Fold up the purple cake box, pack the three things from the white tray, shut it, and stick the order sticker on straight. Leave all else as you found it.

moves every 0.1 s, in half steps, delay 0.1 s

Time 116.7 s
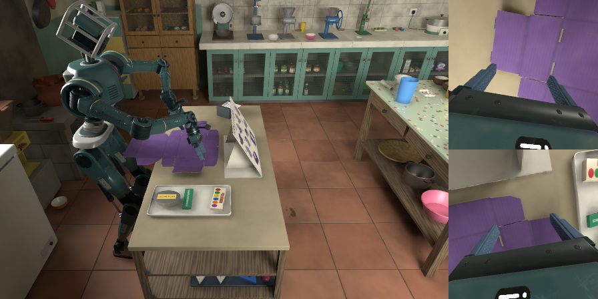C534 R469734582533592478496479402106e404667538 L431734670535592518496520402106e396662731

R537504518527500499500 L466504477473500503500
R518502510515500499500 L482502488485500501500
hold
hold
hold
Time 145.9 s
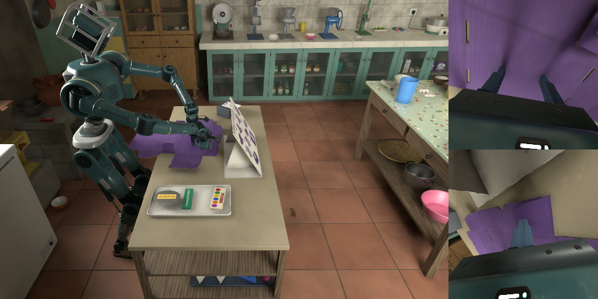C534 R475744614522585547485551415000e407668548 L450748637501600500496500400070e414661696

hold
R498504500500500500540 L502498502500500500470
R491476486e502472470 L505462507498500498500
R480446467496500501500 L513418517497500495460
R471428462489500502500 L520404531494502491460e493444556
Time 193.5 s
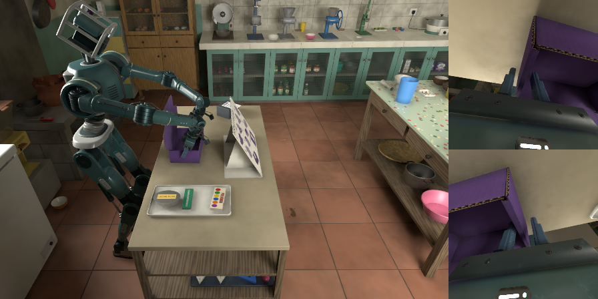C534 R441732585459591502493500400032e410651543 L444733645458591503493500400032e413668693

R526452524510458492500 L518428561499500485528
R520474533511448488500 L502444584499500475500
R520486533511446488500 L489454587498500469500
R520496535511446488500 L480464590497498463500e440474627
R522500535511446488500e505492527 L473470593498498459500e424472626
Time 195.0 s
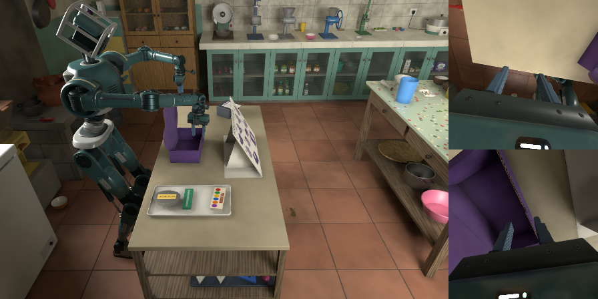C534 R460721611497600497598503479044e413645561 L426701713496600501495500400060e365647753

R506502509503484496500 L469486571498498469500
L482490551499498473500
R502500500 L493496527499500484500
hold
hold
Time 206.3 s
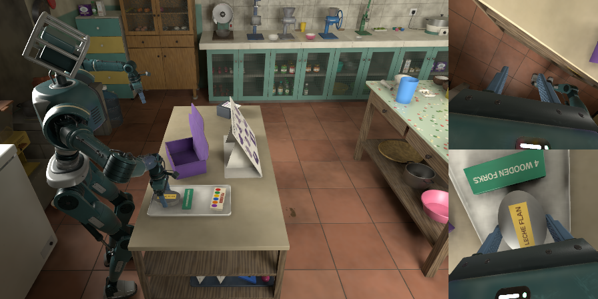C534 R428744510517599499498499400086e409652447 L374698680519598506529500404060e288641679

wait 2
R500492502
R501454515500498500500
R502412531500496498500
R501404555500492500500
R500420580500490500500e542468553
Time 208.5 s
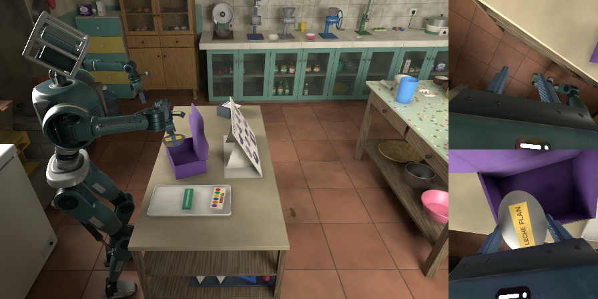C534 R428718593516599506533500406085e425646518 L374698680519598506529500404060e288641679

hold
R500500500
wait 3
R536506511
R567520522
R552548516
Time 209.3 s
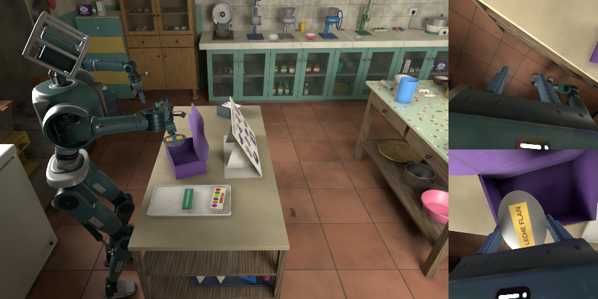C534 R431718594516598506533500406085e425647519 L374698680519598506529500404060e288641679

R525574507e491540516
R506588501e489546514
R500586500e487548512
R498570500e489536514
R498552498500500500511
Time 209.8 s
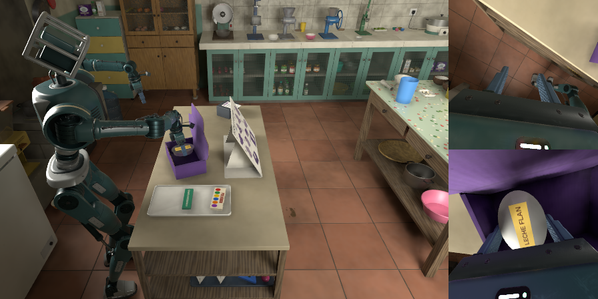C534 R439737597516599506533500406085e422658524 L374698680519598506529500404060e288641679

R498526500
hold
hold
R500500498
hold
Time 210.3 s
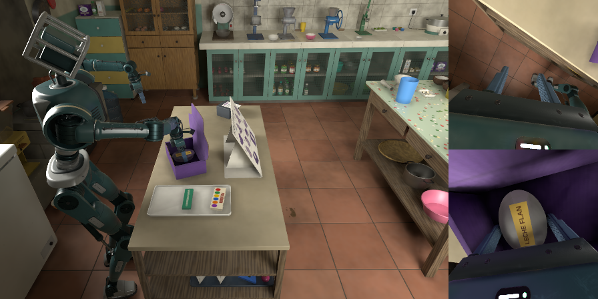C534 R438744597516599506533500406096e421662525 L374698680519598506529500404060e288641679

hold
hold
R498460500
R496418499
R494400499
R494406489500496500480e515444475
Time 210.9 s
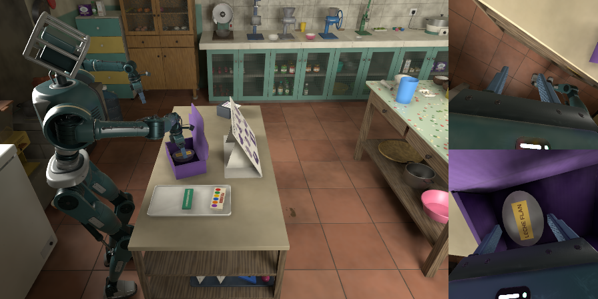C534 R438738596516599506533500406096e423657523 L374698680519598506529500404060e288641679

R515444456498478500500e519458447
R541480418498458500500e522478411
R553502400500452502500e518492391
R555502399500454502500e510494398
R553502398500460502500e502496400
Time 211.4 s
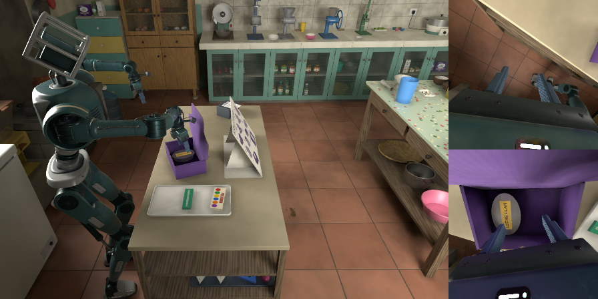C534 R444723581515598510556500417076e428648505 L374698680519598506529500404060e288641679

R551502400500468502500e496498409
R553502398500478500500e491496414
R551506398500488500500e486500420
R551506396500490500500e482504425
R551508398500488502500e482502437
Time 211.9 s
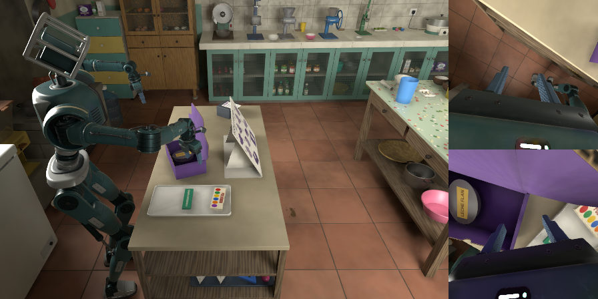C534 R459723554512598513576500434076e426647480 L374698680519598506529500404060e288642679

R551510400498482502500
R553508400498474500500
R553510400500468500500
R553512400502464500500
R552512402500460500500e488506479
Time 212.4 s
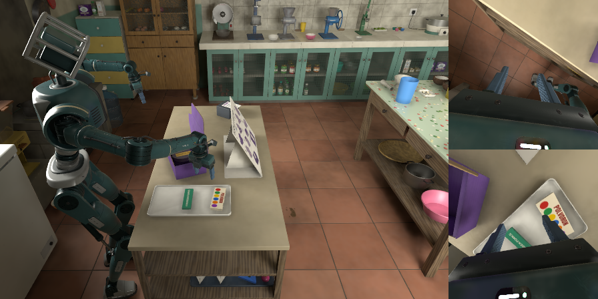C534 R473725526508599515587500451076e421649465 L374698680519598506529500404060e288641679

R549512406500458500500
R540510422500464500500
R527508446500474500500
R516502473498486498500
R506500491498494498500
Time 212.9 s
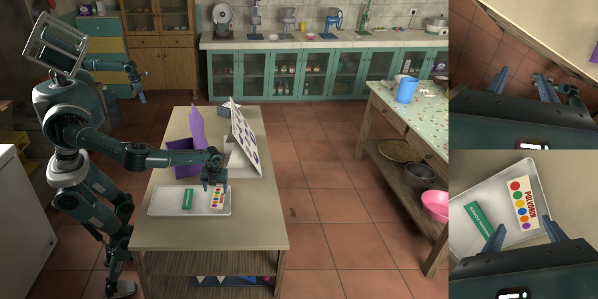C534 R485728503502598517598501482076e419652462 L374698680519598506529500404060e288641679

hold
hold
hold
hold
R504522523500500500495
R507546544
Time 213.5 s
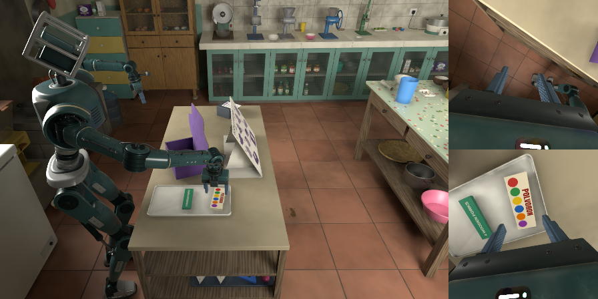C534 R485729502503599517599500485076e419653462 L374698680519598506529500404060e288641679

R506564542
R505568527
R502558513
R501540506500500500470
R500520502
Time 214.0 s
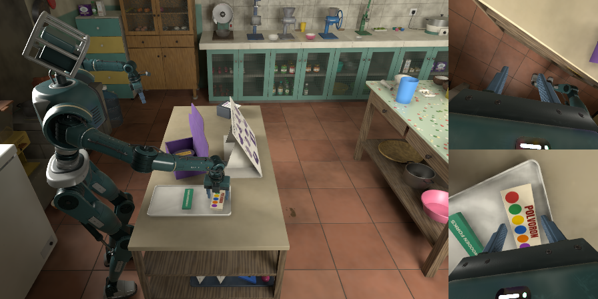C534 R487745510502599517599500485067e422662473 L374698680519598506529500404060e288641679

R500506500
hold
R500494500
R495458503500502500500e500466478
R490418510500506498500
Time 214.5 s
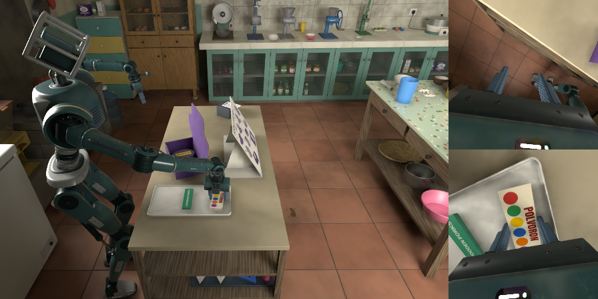C534 R486745511502599517599500485054e422663474 L374698680519598506529500404060e288641679

R475402522500510500500
R458416535500516502500
R444438548500522500500
R431458560500526500500e491466476
R426478565500530502500e499474494
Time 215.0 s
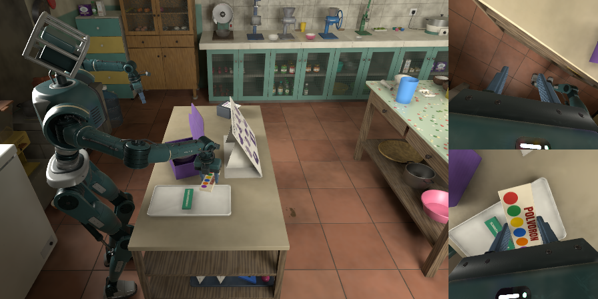C534 R478725518505599516596499473054e420650463 L374698680519598506529500404060e288641679

R425490567500532502500
R424496566500534500500
R425494571500536500500
R430496576500540500500
R437496579500546500500
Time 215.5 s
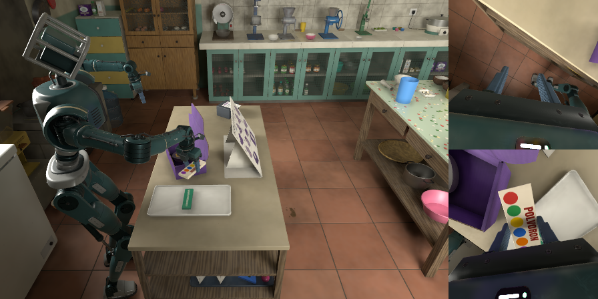C534 R455721539510599513581499442054e421645465 L374698680519598506529500404060e288642679

R445496583502548500500e524494566
R448496587502548500500
R451494590500546500500
R454496589500544500500
R463496572500536500500
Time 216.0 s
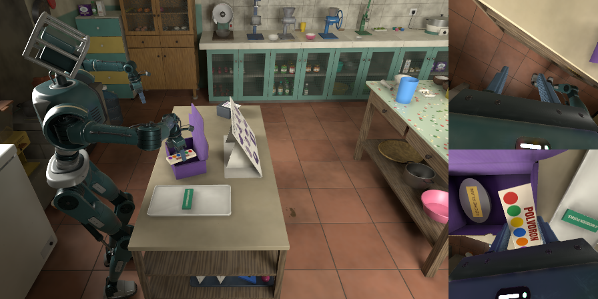C534 R442720560515599509552500415054e427645484 L374698680519598506529500404060e288641679

R471496551502526498500
R485496525502514498500
hold
R500500500
hold
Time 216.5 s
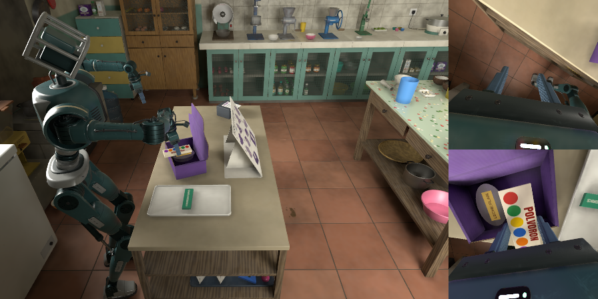C534 R435720571517598506534500406054e428647496 L374698680519598506529500404060e288641679

hold
hold
R536508511500502500500
R569522524e500510533
R555550519
R527574509
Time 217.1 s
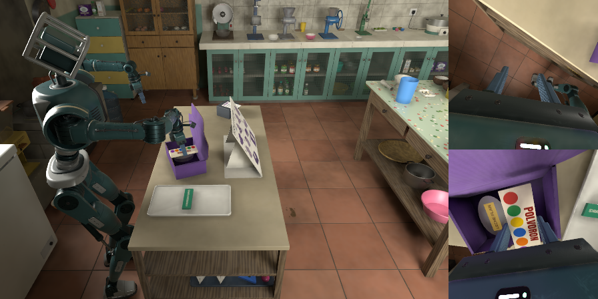C534 R443722574516599505533500406054e428648499 L374698680519598506529500404060e288642679

R508588502
R500588500
R500572498
R500550500500500500510e493522513
R498526500500500500507
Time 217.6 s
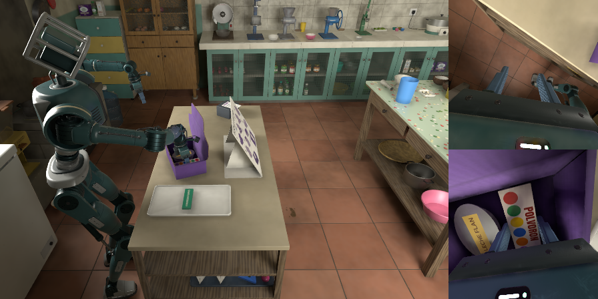C534 R446745575516598506533500406056e426660504 L374698680519598506529500404060e288642679

R498510500
hold
hold
hold
R498462498
R496420497
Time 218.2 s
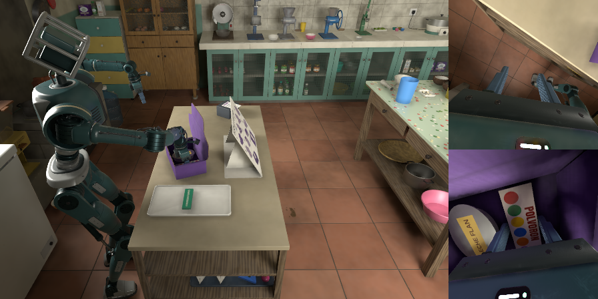C534 R446747575516598506533500406061e426661505 L374698680519598506529500404060e288641679

R494396499
R490404490498496500500e509444477
R497434455498476502500e505454444
R506464420500456502500e498466406
R509484402502448502500
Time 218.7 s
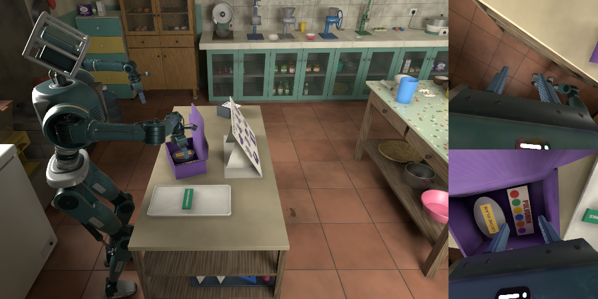C534 R444725573517598506537499407061e428649496 L374698680519598506529500404060e288641679

R510490398500446502500
R510496398500446502500
R512500398500446500500
R512506398500450500500e464494415
R510512398500450502500
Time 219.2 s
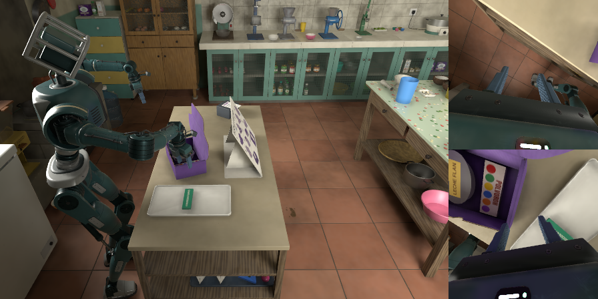C534 R447722546511598513576500435061e422646467 L374698680519598506529500404060e288641679

R509514402500452502500
R512518400500454500500
R512520400500454500500
R511520404500456500500
R510516420498466500500e472496468
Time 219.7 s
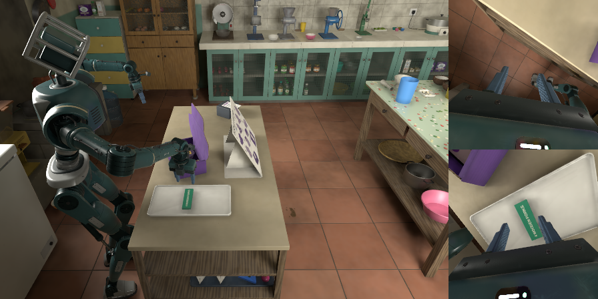C534 R450726516504598517598500480061e410647448 L374698680519598506529500404060e288641679

R507510442498478500500
R505504473500490500500
R502502490
hold
hold
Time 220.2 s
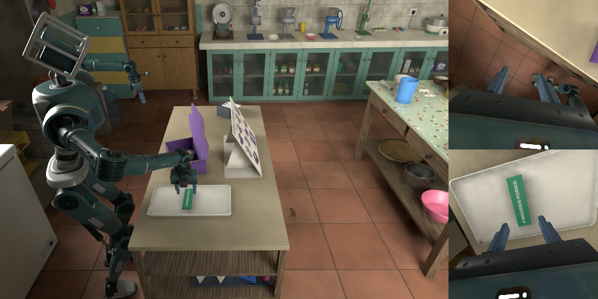C534 R452728503501598518600500498061e405646442 L374698680519598506529500404060e288641679

hold
hold
hold
R500500502
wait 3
R499522526
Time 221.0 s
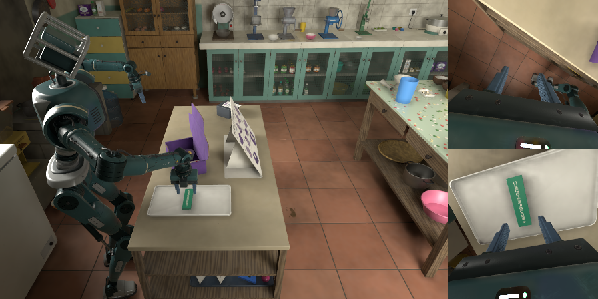C534 R452728503501598517600500497061e405646442 L374698680519598506529500404060e288641679

R498546549
R499562547
R498566530
R497558516
R499542506500500500465
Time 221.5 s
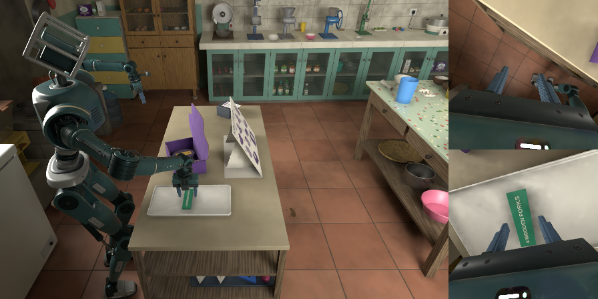C534 R452741512500598517600500497061e411652450 L374698680519598506529500404060e288642679

R500524502
hold
hold
hold
hold
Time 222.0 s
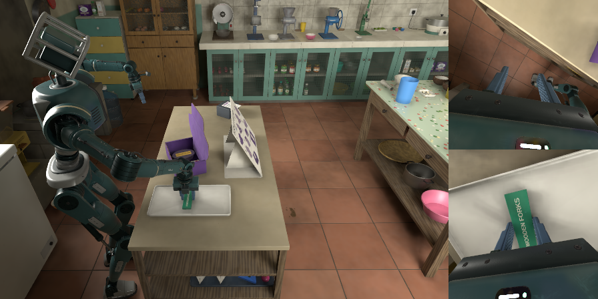C534 R452746513500598517600500497038e413654452 L374698680519598506529500404060e288641679

R500494500
R499454504500502500500
R497410514500508500500e493462484
R492398531500518500500e498456491
R487408553500528500500e507464505
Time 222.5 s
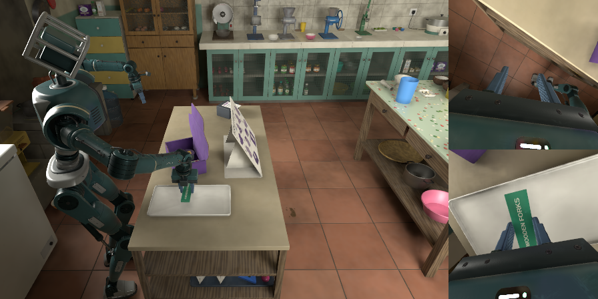C534 R451734515501598517600500493038e411650450 L374698680519598506529500404060e288641679

R481434576498542500500e523476529
R475456593498552500500e535484550
R472476600500556500500e542490566
R473484605500560500500e544492578
R473492605500562498500
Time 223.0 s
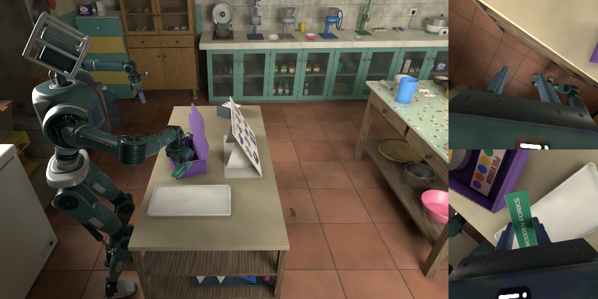C534 R445720538508599514587500451038e418644460 L374698680519598506529500404060e288641679

R473498607500564498500
R471502604502564500500
R472502600502562498500e522506606
R478502581500552498500
R484500560500538500500
